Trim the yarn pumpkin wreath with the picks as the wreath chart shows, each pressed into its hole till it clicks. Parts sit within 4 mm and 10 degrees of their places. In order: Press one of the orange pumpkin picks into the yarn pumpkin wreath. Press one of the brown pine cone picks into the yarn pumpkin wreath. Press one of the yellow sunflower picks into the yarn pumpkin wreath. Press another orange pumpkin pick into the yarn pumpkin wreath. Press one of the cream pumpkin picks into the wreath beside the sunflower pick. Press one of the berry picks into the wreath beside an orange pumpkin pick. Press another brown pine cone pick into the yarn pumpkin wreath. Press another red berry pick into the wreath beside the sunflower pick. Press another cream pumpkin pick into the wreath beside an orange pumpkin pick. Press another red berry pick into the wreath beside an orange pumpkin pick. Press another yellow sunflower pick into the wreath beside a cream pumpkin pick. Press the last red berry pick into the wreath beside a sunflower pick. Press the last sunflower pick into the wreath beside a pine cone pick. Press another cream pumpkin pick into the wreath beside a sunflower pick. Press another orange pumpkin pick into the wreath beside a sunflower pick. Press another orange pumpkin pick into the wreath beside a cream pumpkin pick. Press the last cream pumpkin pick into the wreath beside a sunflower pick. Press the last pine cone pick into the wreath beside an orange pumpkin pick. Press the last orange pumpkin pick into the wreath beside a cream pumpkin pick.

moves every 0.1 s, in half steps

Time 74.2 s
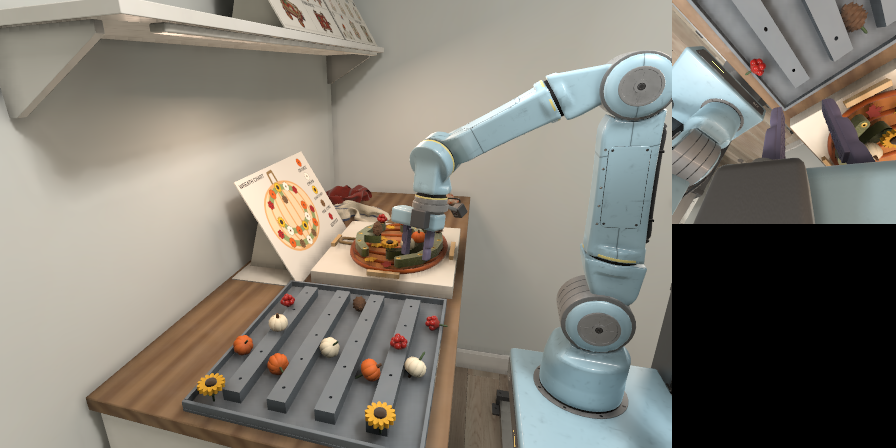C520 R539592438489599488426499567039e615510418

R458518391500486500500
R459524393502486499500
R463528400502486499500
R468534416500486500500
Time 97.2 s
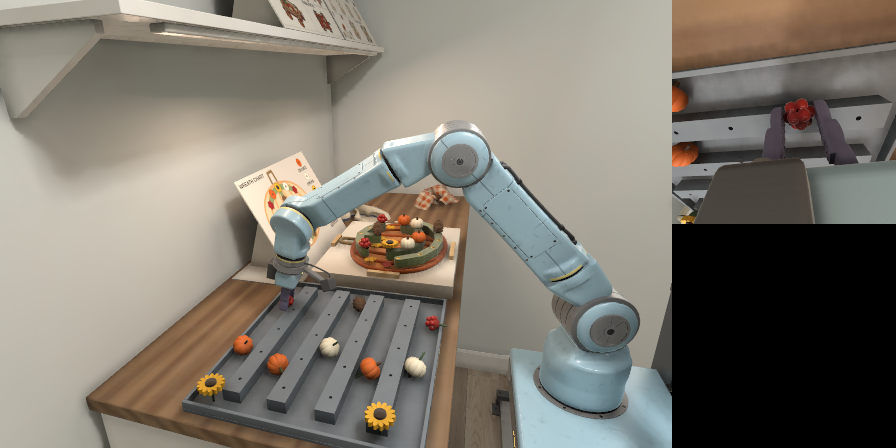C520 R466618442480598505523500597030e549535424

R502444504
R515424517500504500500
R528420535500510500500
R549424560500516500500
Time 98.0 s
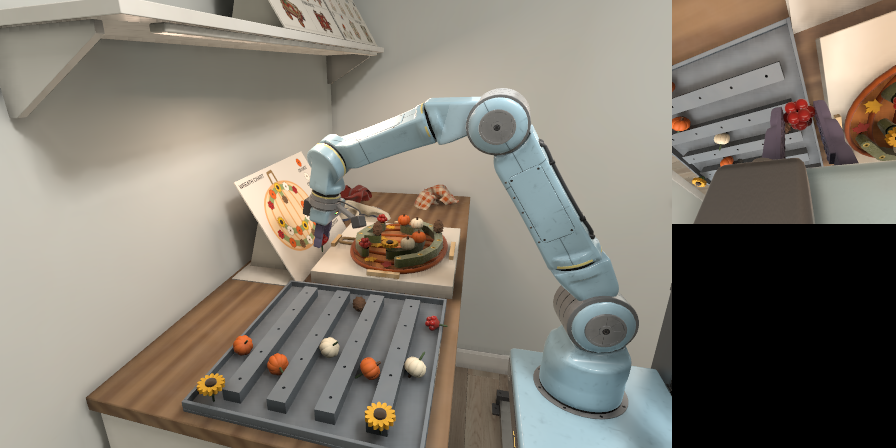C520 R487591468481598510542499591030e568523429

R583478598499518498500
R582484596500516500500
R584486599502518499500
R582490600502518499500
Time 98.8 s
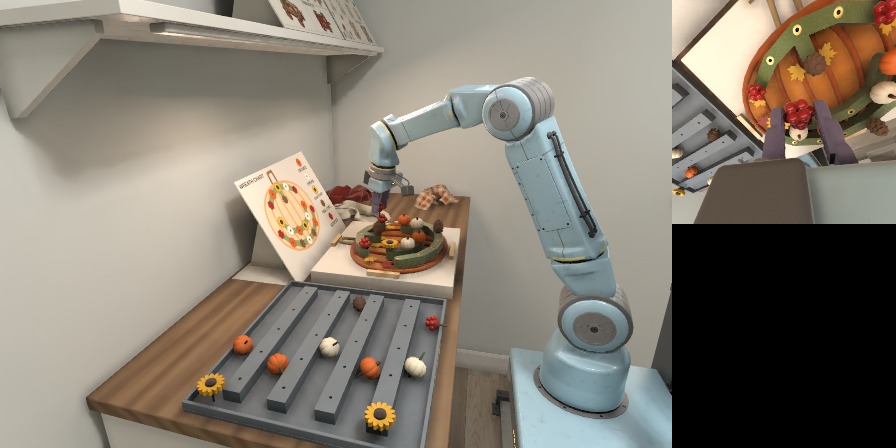C520 R524588512486598515564498577030e580519441

R581510598500518500500
R584516599502518499500
R580520597502518499500
R576524592502518499500
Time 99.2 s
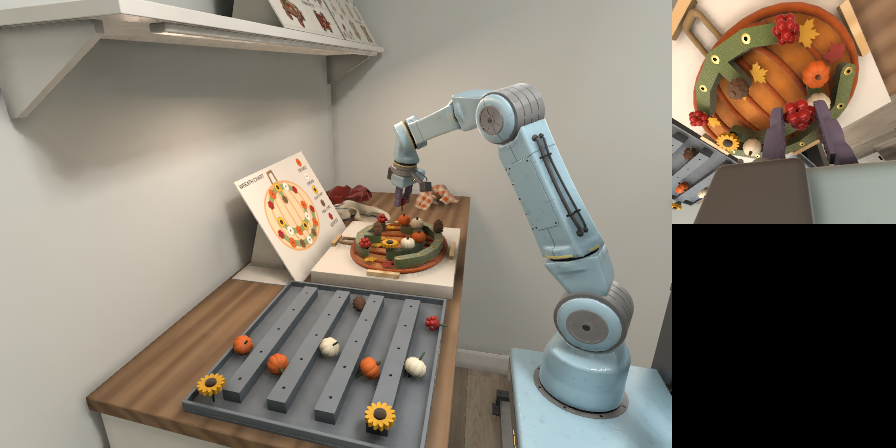C520 R541592533488598517574497567030e581522451

R565530579502518499500
R554534565502516499500
R540538550500514500500
R526540530500510500500
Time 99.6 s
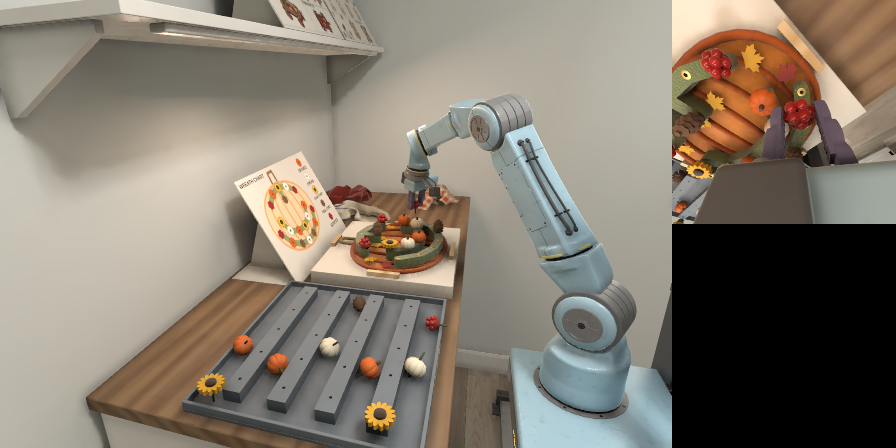C520 R552599547491598518581497558030e580527462

R511538514502506499500
R504522505
hold
hold
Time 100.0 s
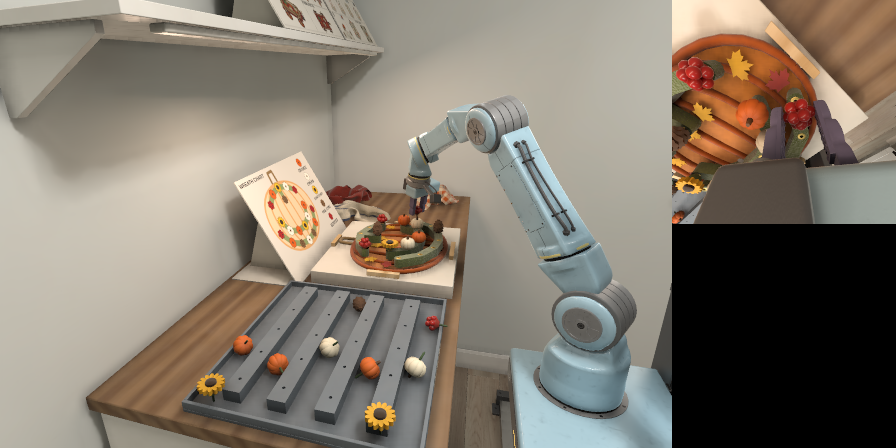C520 R553603548491598519582496557030e580528464

hold
hold
hold
R498502501502500504500
R498504501505500506500
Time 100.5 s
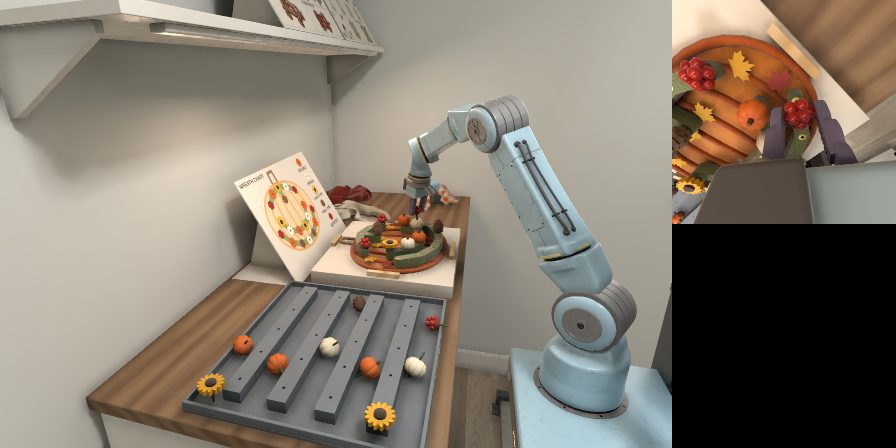C520 R553604548490598520582497557030e580528464

R500506500
R499508498
R500512500
R500512500
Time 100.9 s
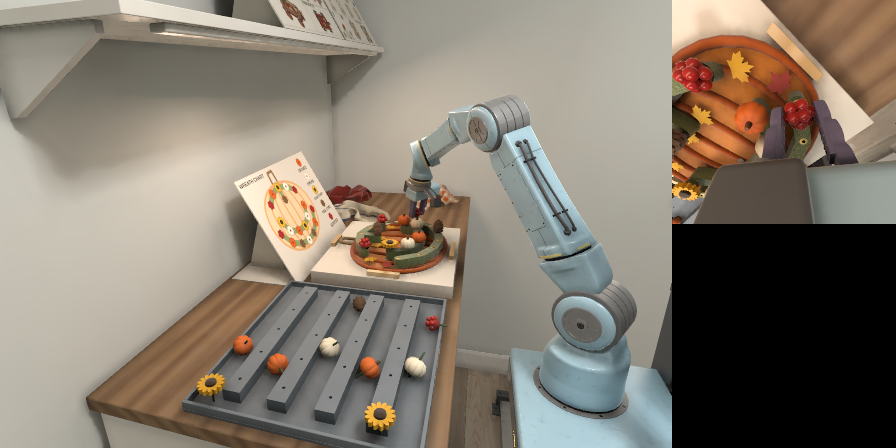C520 R553605548489597521582497557030e580528463

R500508500
hold
hold
hold
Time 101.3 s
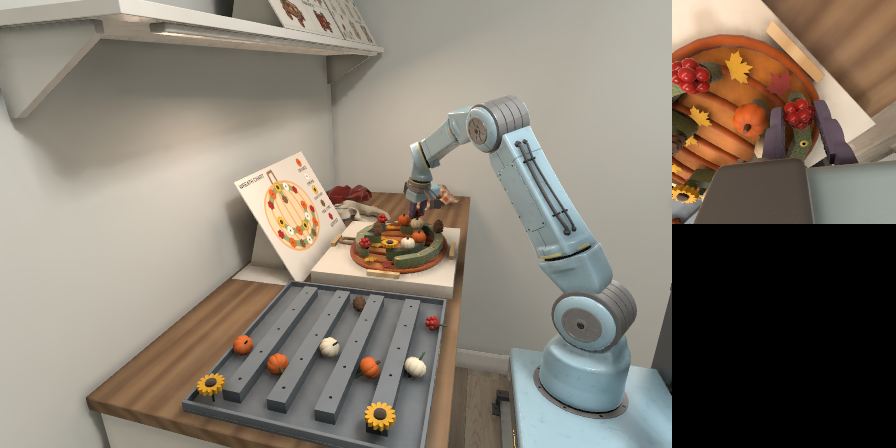C520 R553606548489597521582497557030e580528464

R500512500
R500522500
R500524500
R500522500
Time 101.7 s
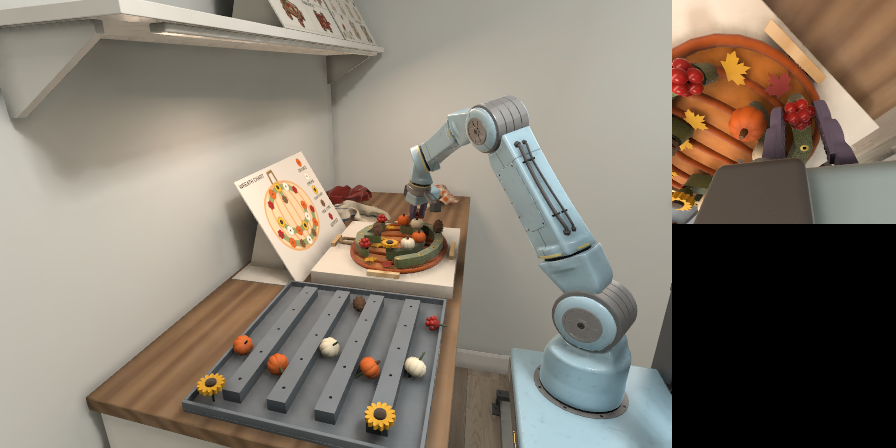C520 R553609548489597522582496557030e580528464

R500524500
hold
hold
R498508501
R498496501
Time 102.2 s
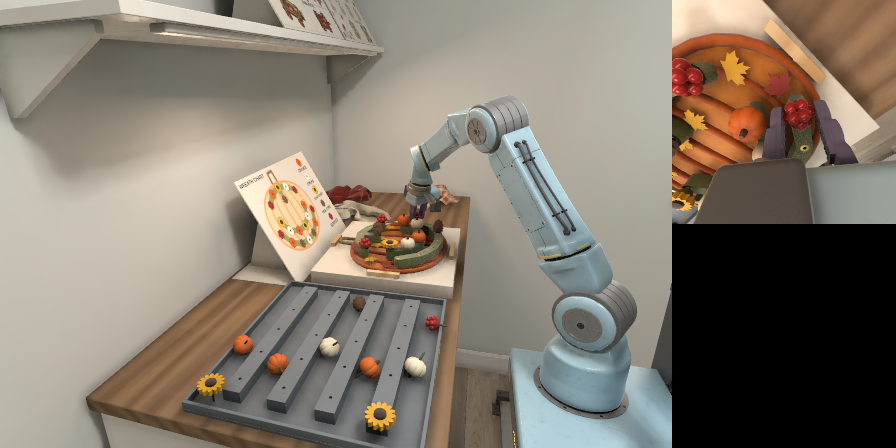C520 R553609548489597522582497557030e580529464

R500492500
hold
hold
hold
hold
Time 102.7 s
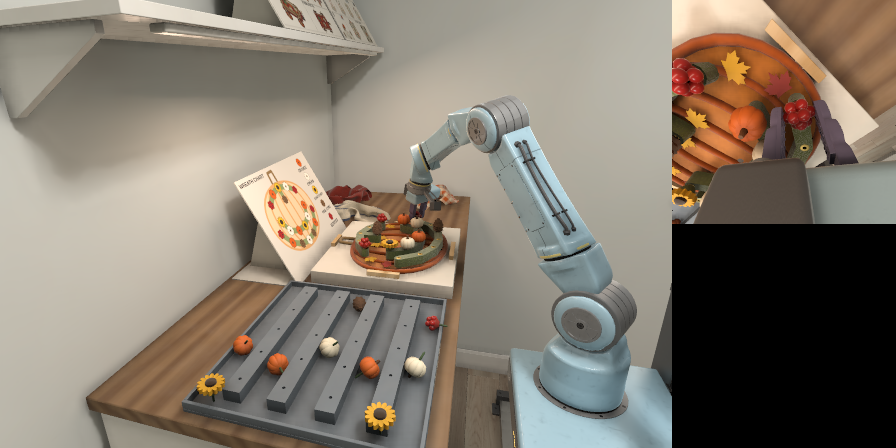C520 R553608548488597521582498557030e580528464

hold
hold
R500500500499500498520
hold
hold
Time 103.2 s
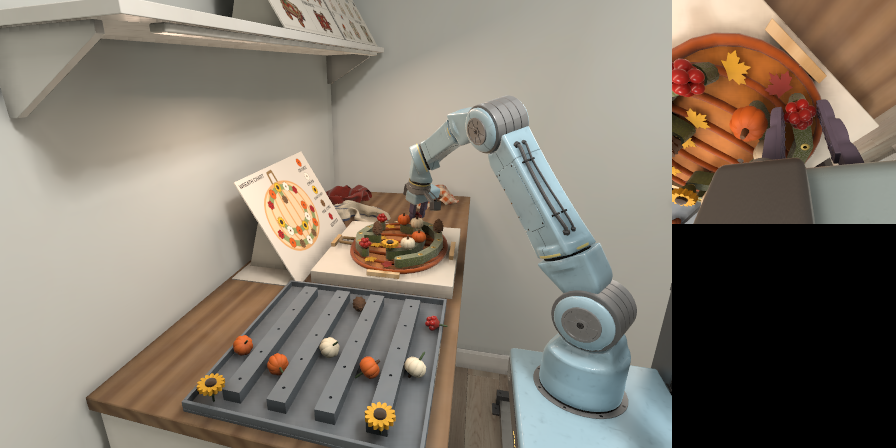C520 R553608548489597521582497557038e580529464

hold
hold
hold
R500496500
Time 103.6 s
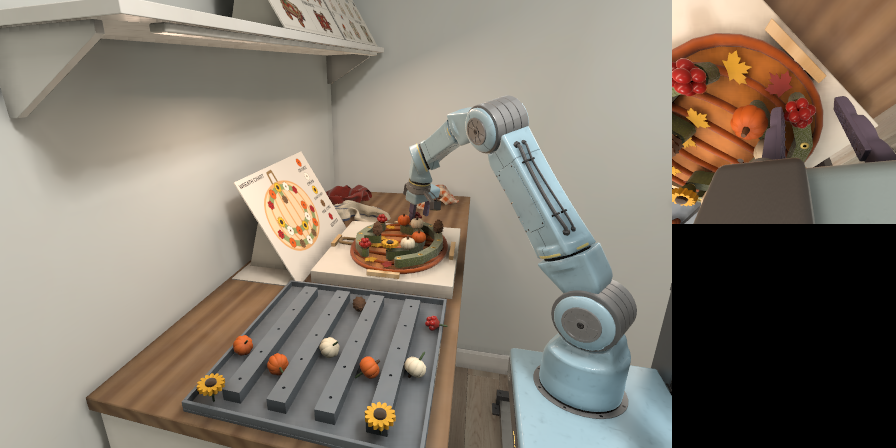C520 R553608548489597521582497557050e580529464

R496474497
R491450491501498502500
R476442465501490502500
R460448435498482501500
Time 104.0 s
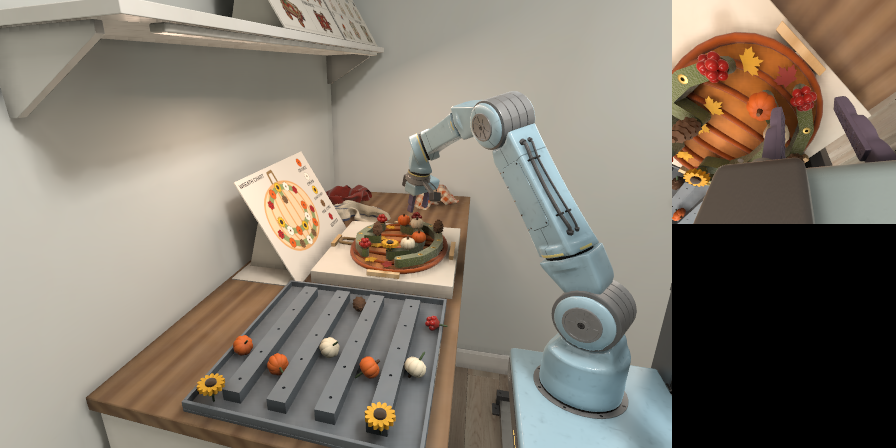C520 R550599544488597521580498559050e582525460

R444458412497478499500
R436468400498480501500
R432476393500480500500
R432480393499480498500
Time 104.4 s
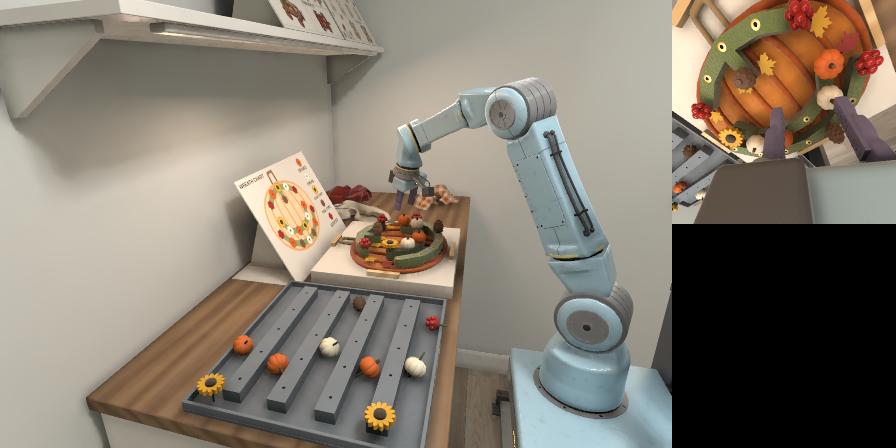C520 R539592526485597518572498570050e584519446

R430484392497482499500
R430488392498482501500
R431490394498482501500
R430492392498482501500
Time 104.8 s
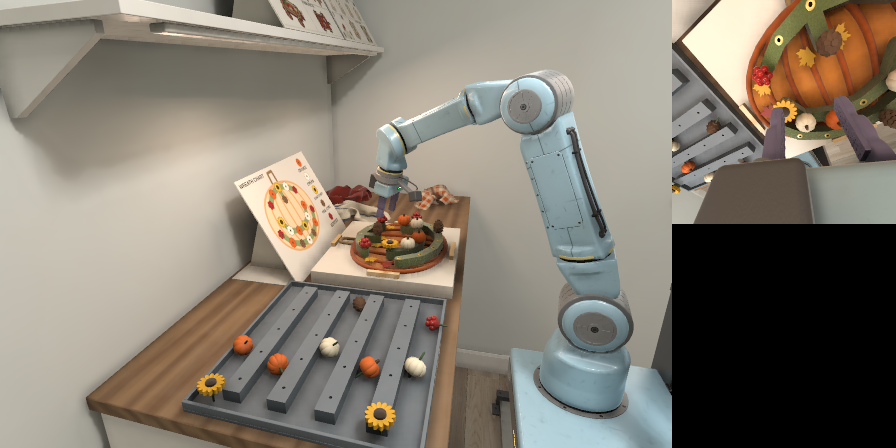C520 R522588499482597515559499580050e586516436

R431494394499484498500
R431494394499484498500
R428498393498484501500
R431500395498484501500
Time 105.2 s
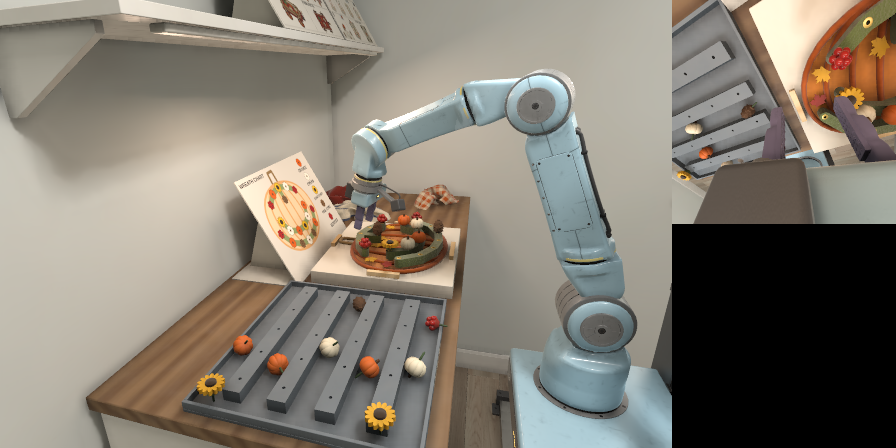C520 R507587475481597512549499587050e584515429

R430500392500482500500
R431500394500482500500
R431502394498484501500
R430504392498484501500e456516468
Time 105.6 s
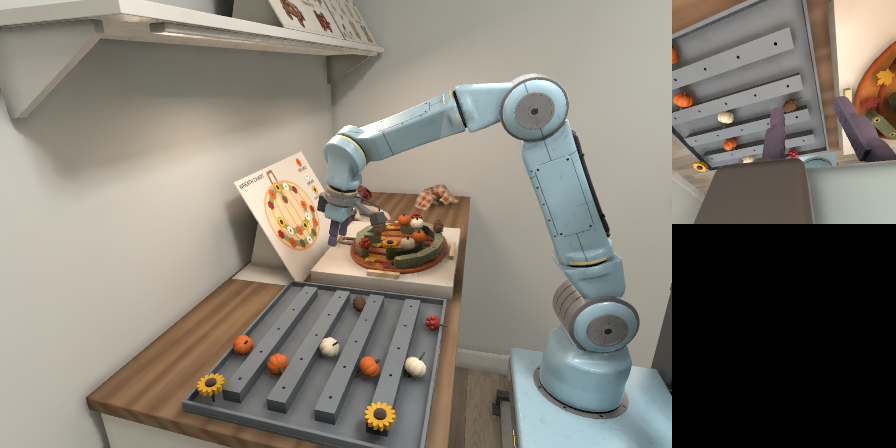C520 R492587451480597509538499593050e578517424

R430506392500484500500
R430508392500484500500
R431508394497482499500
R431510394497482499500
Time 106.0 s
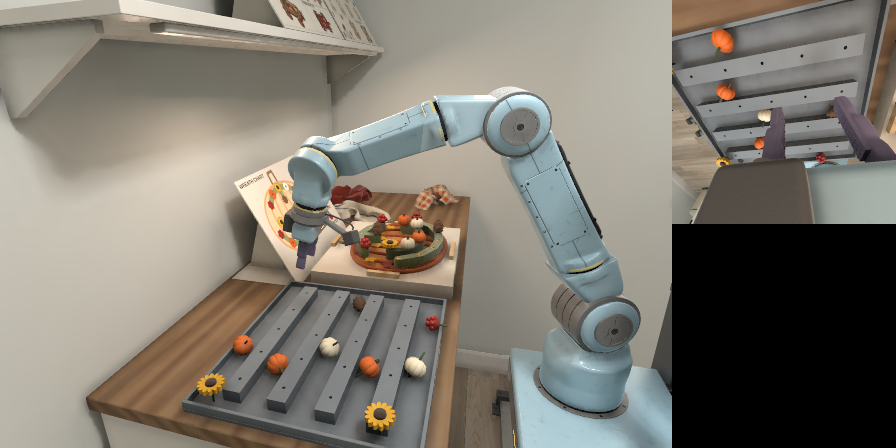C520 R476589427479598506525500597050e566522417

R431514394500484500500
R431516394500482500500
R431518395498482501500
R431522395498482501500
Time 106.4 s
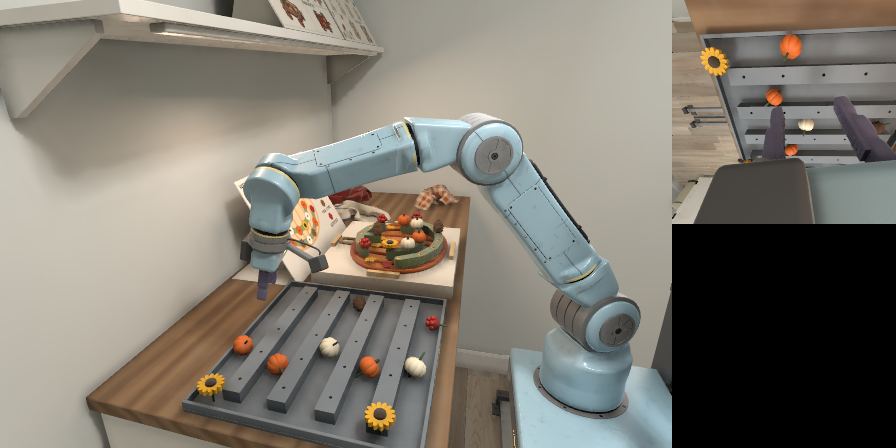C520 R463591406479598503514500599050e553532409

R435528398500480500500
R440532405500480500500
R448536416498482501500
R458540432498484501500
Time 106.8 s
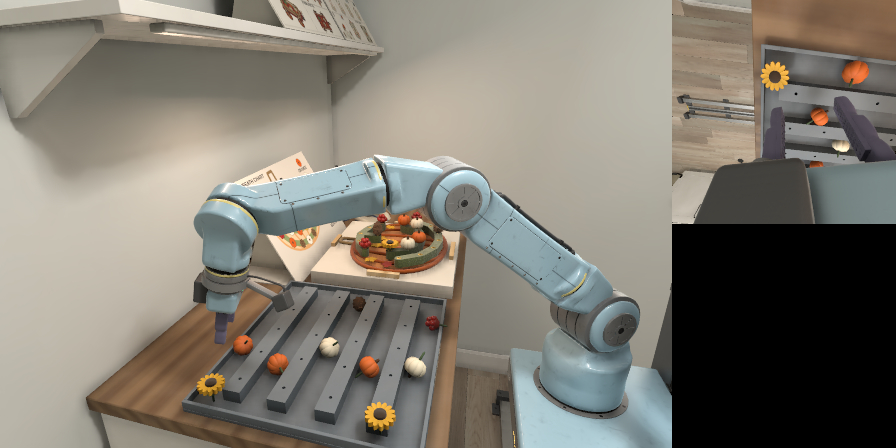C520 R448599382480598499498500600050e539547400

R472544456498488501500
R482542473498492501500
R491524486
R496508495501498502500
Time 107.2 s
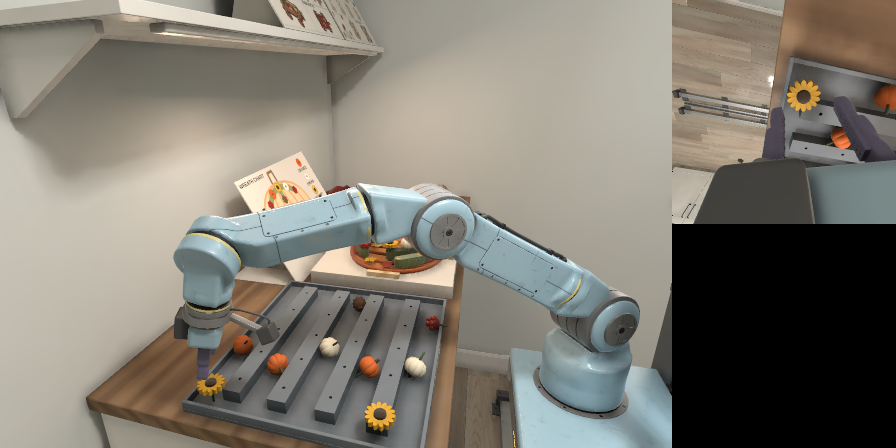C520 R444607375480598497491501600050e534555396

R501500502
R501500502500500500500
hold
hold
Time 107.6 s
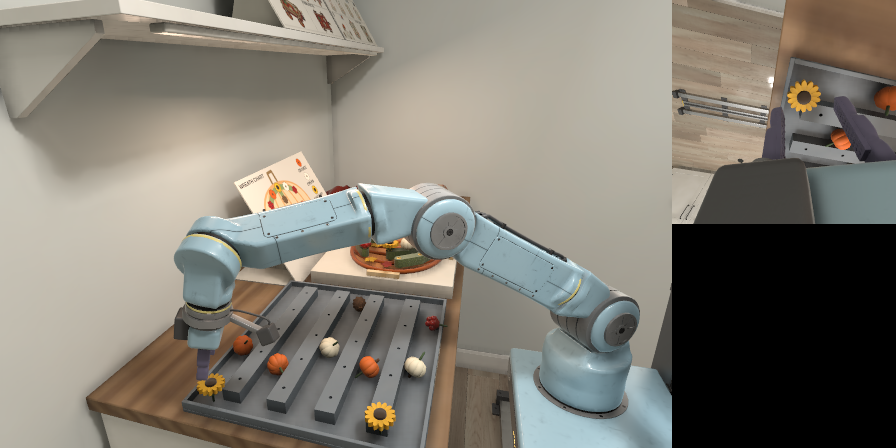C520 R444607375479598497491501600050e534555396

hold
hold
R500524500
R503546501
R501550502
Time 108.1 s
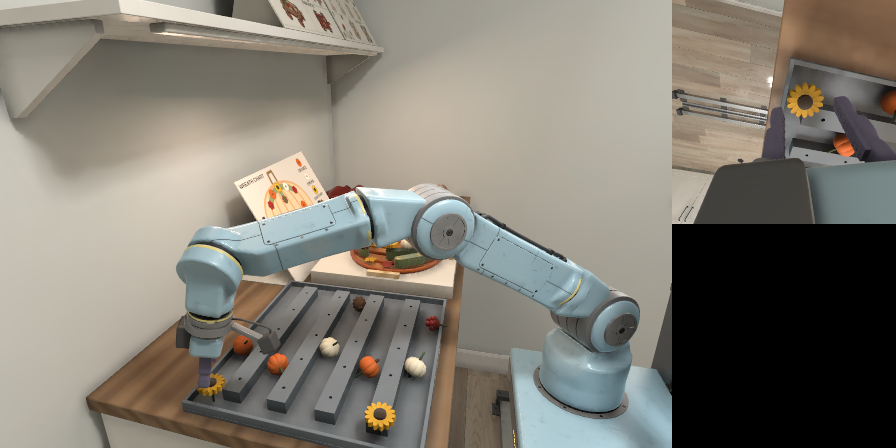C520 R444612375479598497491501600050e534555396

R500540500
R500528500
R501514502
hold
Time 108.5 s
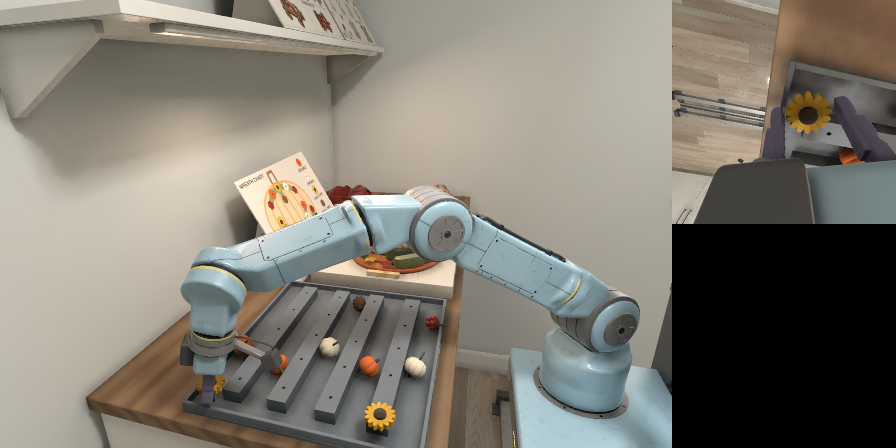C520 R444618376479598497491501600050e533556397

hold
R500500500
hold
R500500500500500500460
R500500500500500500460
R500500500500500500460
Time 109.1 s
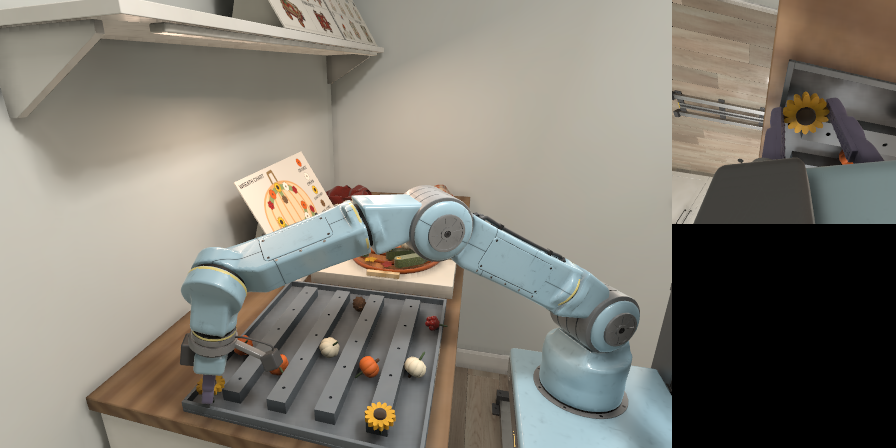C520 R444618376479598497491501600043e533556397

R500500500500500500460
R500500500500500500490
R500500500500500500490
R500500500500500500490
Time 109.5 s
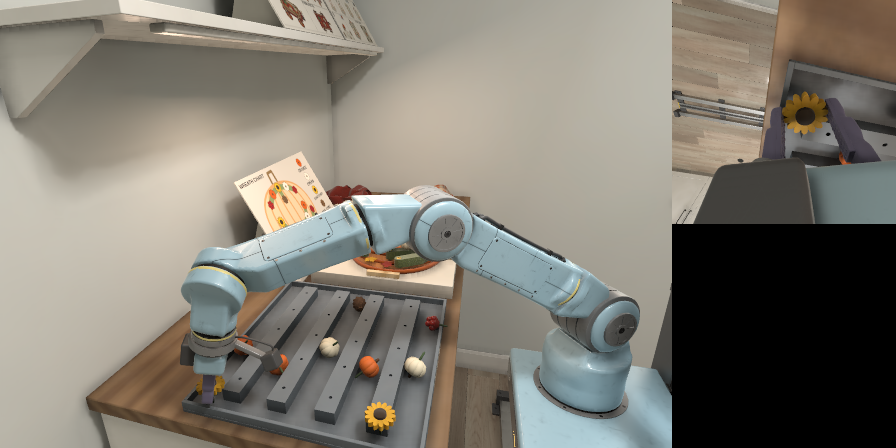C520 R444618376479598497491501600041e533556397

hold
hold
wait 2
R500474500
R502446504
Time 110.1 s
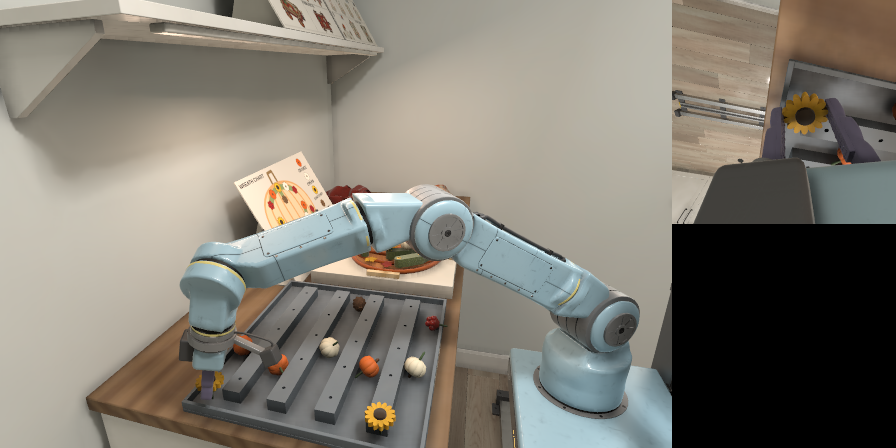C520 R444616376479598497491501600041e533555397

R512424516500504500500
R525420532500508500500
R546426558500510500500
R561440579500512500500
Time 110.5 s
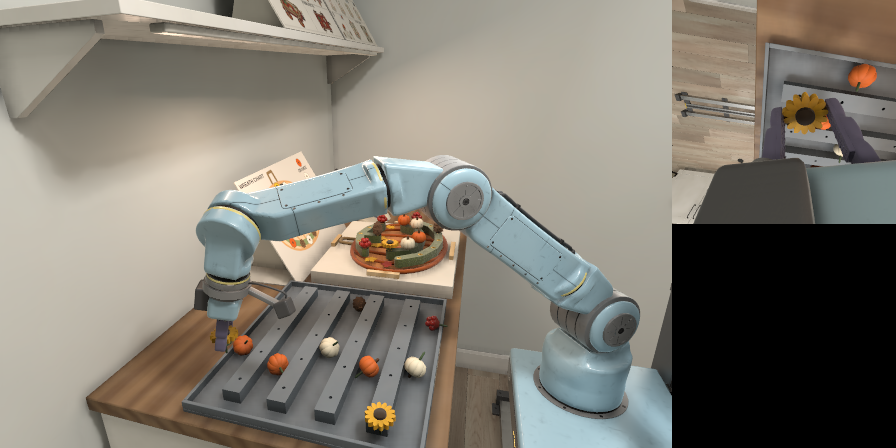C520 R452598385479598499497501600041e540545401

R570452593500514500500
R576462597501512497500
R579470597501512497500
R577476598502512499500
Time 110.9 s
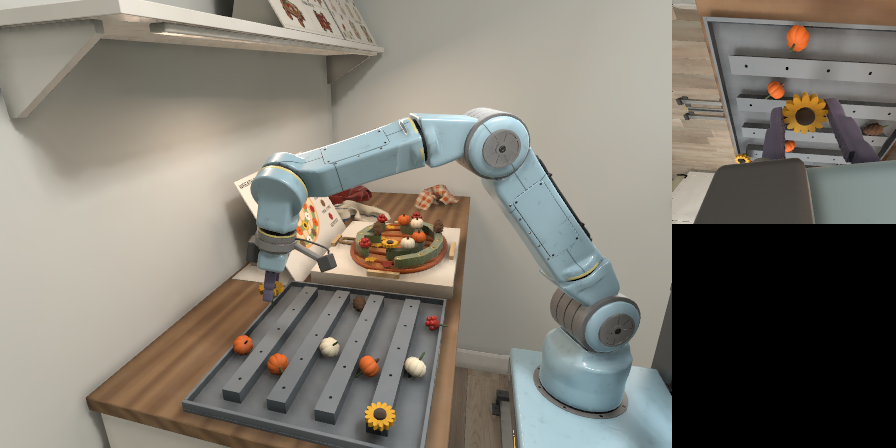C520 R466591404479598501506501600041e557529410

R577480598502510499500
R577484598500510500500
R579486599500512500500
R580488601502512499500
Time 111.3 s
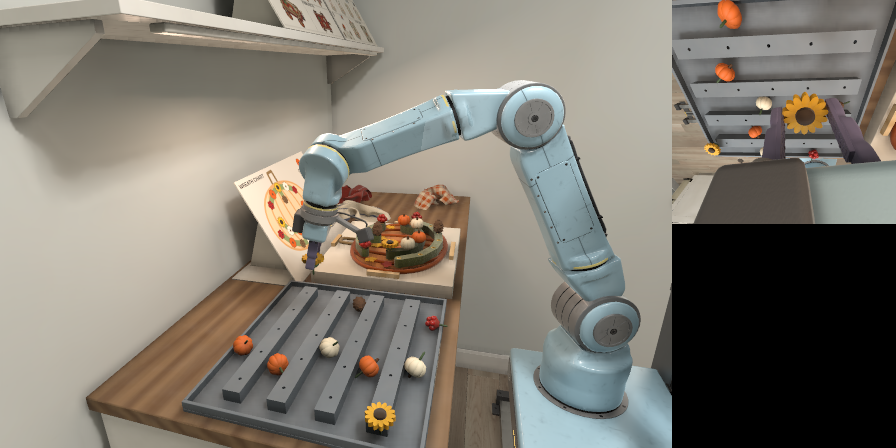C520 R485587429479598503515500599041e573519418

R578492600501510497500
R578494600499510498500
R580496601500512500500
R579496599500512500500
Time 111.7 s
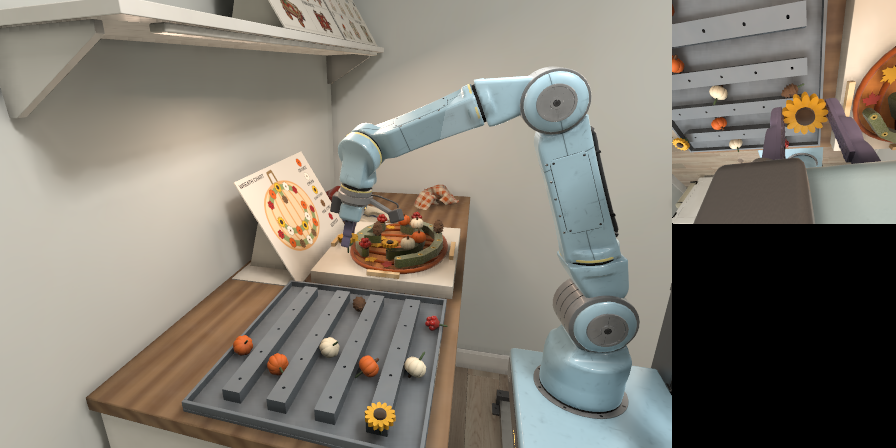C520 R502586451479598505523500597041e586514423

R577500598502510499500
R579502599502510499500
R579504597500512500500
R580506601500512500500
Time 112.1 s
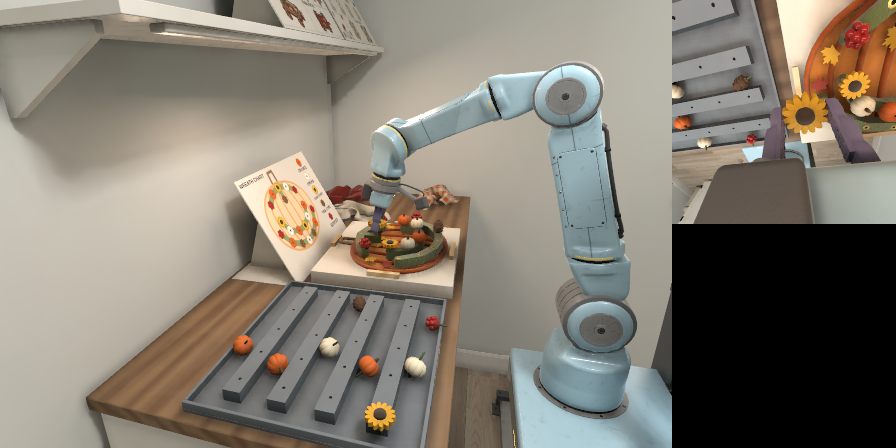C520 R519586473480598507532500595041e594512427

R578508600502512499500
R578512602502512499500
R578516600500512500500
R577520598500512500500
